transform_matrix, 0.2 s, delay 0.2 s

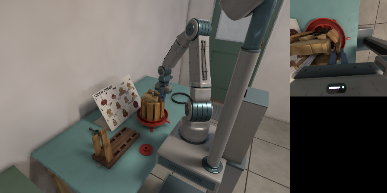R 358 -214 225, 0 0 -100, -100 1 0, 11. Base. Camera -82 738 894, 45 -72 -53, -85 -53 1
matrix: -0.011 -1.000 -0.005 0.358 -1.000 0.011 -0.002 -0.214 0.002 0.005 -1.000 0.225; gripper: 0.011
base: 0.000 0.000 0.000

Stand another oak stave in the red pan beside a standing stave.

matrix: -0.011 -1.000 -0.005 0.358 -1.000 0.011 -0.002 -0.214 0.002 0.005 -1.000 0.214; gripper: 0.000
